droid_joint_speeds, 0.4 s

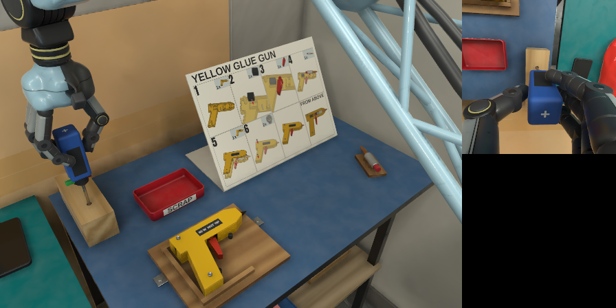R joints 10 49 23 70 -15 63 -72, 886 58 974, 1 6 -100, 9 99 6, 36, tips 0 -27 175, 30 18 176, 0 33 179, -30 21 177. Torso joints 472. Camera 233 230 1407, 59 -53 -60, -67 -74 -1

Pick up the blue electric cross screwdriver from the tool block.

[0.14, -0.32, 0.05, 0.27, 0.07, 0.05, -0.06, 0.86, 0.000, 0.015, -0.008, 0.000, -0.007, -0.002, 0.000, -0.010, -0.005, 0.000, -0.007, -0.001, 0.000]
